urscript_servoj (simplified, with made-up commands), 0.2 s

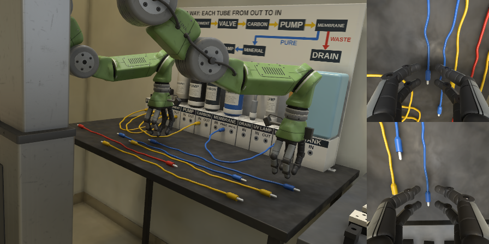R joints 25 -10 50 51 38 -111 11, 454 -366 54, 0 3 -100, 100 0 0, 28, tips 19 -22 147, 18 22 146, -18 22 146, -18 -22 146. L joints -11 -10 28 81 140 121 151, 439 123 54, 0 -3 -100, -100 -3 0, 28, tips 19 22 146, 18 -22 146, -18 -22 147, -18 22 147. Torso joints 845. Base. Camera -397 -692 351, 75 63 -21, 66 -75 9
right: servoj([0.4424, -0.1706, 0.8640, 0.8850, 0.6612, -1.9408, 0.1873])
right: rq_move(198)
right: set_thumb([0.019, -0.022, 0.147])
right: set_index([0.018, 0.022, 0.146])
right: set_middle([-0.018, 0.022, 0.146])
right: set_ring([-0.018, -0.022, 0.146])
left: servoj([-0.1854, -0.1756, 0.4851, 1.4080, 2.4415, 2.1135, 2.6376])
left: rq_move(199)
left: set_thumb([0.019, 0.022, 0.146])
left: set_index([0.018, -0.022, 0.146])
left: set_middle([-0.018, -0.022, 0.147])
left: set_ring([-0.018, 0.022, 0.147])
set_torso([0.845])
set_base([0.000, 0.000, 0.0000])

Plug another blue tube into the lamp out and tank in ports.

right: servoj([0.4383, -0.1474, 0.8020, 0.8715, 0.6175, -1.8571, 0.1308])
right: rq_move(196)
right: set_thumb([0.018, -0.023, 0.147])
right: set_index([0.018, 0.023, 0.146])
right: set_middle([-0.018, 0.023, 0.146])
left: servoj([-0.1834, -0.1495, 0.4277, 1.3775, 2.4956, 2.0157, 2.6875])
left: set_index([0.018, -0.023, 0.146])
left: set_middle([-0.018, -0.022, 0.146])
left: set_ring([-0.018, 0.023, 0.146])
set_base([0.000, 0.000, -0.0002])
